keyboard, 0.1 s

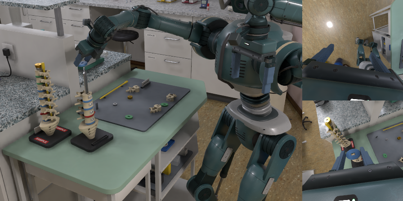R -281 468 1321, -53 75 40, 61 0 79, 45. L 257 378 880, 0 100 0, -46 0 89, 110. Base. Camera 1639, -1 44 90, 100 2 0

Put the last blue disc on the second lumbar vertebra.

R> d1 f3 x3
